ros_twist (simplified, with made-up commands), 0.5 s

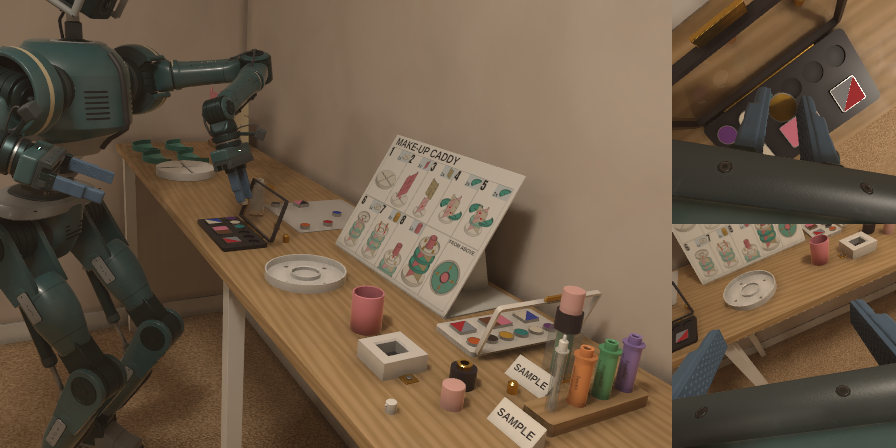R 385 -404 225, 83 44 -35, 47 -88 -1, 110. L 427 77 97, 34 -2 -94, -8 -100 -1, 25. Base. Camera 1028 -1266 509, -25 92 -31, 96 28 7

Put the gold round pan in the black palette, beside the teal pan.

right_twist: {linear: {x: 0.000, y: 0.000, z: 0.000}, angular: {x: 0.00, y: 0.00, z: 0.00}}
right_gripper: {position: 0.110}
left_twist: {linear: {x: 0.008, y: -0.024, z: -0.087}, angular: {x: 0.01, y: 0.00, z: -0.04}}
left_gripper: {position: 0.021}
cmd_vel: {linear: {x: 0.000, y: 0.000}, angular: {z: 0.000}}
